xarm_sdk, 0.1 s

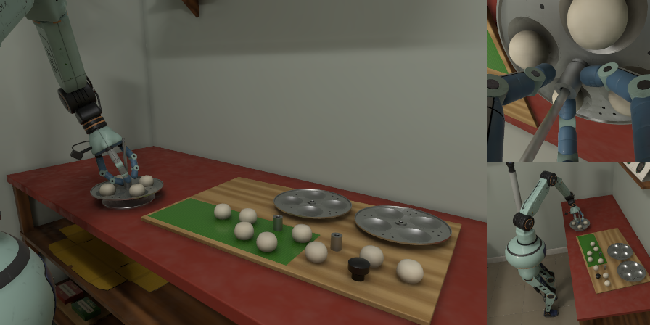R 430 301 66, 26 -38 -89, 44 87 -24, 27, tips 0 -23 147, 18 11 144, -20 10 147. Base. Camera -65 -572 362, 72 64 -26, 66 -75 -1
arm.set_servo_cartesian([429.7, 301.3, 66.3, -165.1, 22.9, 158.9])
arm.set_gripper_position(164)
arm.move_thumb(0.0, -22.7, 147.1)
arm.move_index(17.5, 10.7, 144.5)
arm.move_middle(-19.8, 9.5, 147.3)
base.move(0.0, 0.0, 0.0)

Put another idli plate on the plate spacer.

arm.set_servo_cartesian([430.1, 301.0, 85.7, -165.8, 22.3, 158.7])
arm.set_gripper_position(189)
arm.move_thumb(0.0, -24.5, 147.1)
arm.move_index(19.3, 11.5, 145.6)
arm.move_middle(-22.2, 11.4, 146.8)
